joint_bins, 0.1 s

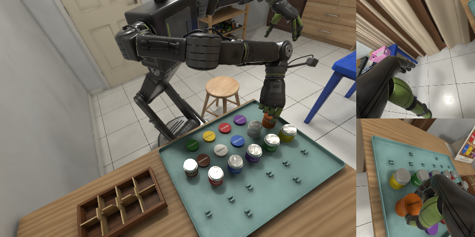R joints 95 2 -113 70 -104 96 -45, 548 -55 67, -1 1 -100, 40 -92 -1, 30, tips 15 16 124, 15 77 125, 6 45 63, -10 43 56, -22 42 51. L joints 71 70 -53 127 66 -86 52, 437 281 208, 0 0 -100, -100 0 0, 96, tips 15 12 123, 21 -106 124, 4 -106 125, -13 -107 122, -28 -104 102. Torso joints 380. Base. Camera 607 -566 570, -52 45 -73, 77 62 -17

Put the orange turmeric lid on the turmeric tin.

128 128 128 128 128 128 128 89 128 126 128 128 130 128 128 128 128 128 128 128 128 128 128 128 128 128 128 128 128 128 255 128 128 128 128 128 128 128 128 128 128 128 128 128 128 128 128 128 128 128
